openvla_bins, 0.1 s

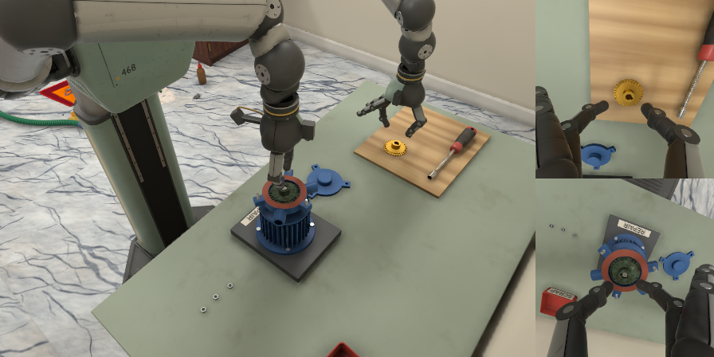R 30 -11 769, 5 69 72, 31 -70 65, 32, tips 0 -25 145, 23 99 132, 0 24 146, -23 103 129. L 341 -136 1039, 6 68 73, 75 45 -48, 46, tips 0 33 145, 23 -102 129, 0 -31 146, -23 -102 129. Base. Camera 761, -5 -68 -73

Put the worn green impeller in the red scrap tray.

128 129 129 128 128 128 65 128 128 128 128 128 128 128 128 128 128 128 128 128 128 128 128 128 128 90 128 126 128 128 128 128 128 129 128 128 128 128 128 128 128
